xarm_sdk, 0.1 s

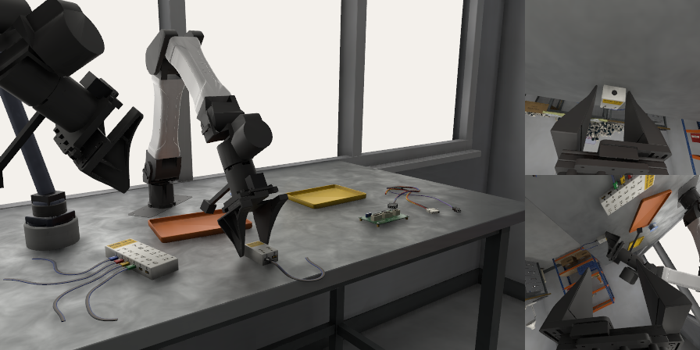R 293 -159 196, 24 75 -62, -82 50 28, 75. L 404 78 14, 45 -29 -85, 55 84 0, 49. Camera 730 -677 336, -36 91 -22, 93 37 -1
right.set_servo_cartesian([292.8, -159.5, 196.3, 155.5, 46.9, -139.5])
right.set_gripper_position(850)
left.set_servo_cartesian([404.4, 77.9, 13.7, -179.9, 32.3, 146.8])
left.set_gripper_position(556)

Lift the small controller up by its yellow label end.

right.set_servo_cartesian([292.8, -159.4, 196.4, 155.4, 46.9, -139.6])
left.set_servo_cartesian([407.1, 76.3, 13.9, -180.0, 32.9, 146.8])
left.set_gripper_position(281)
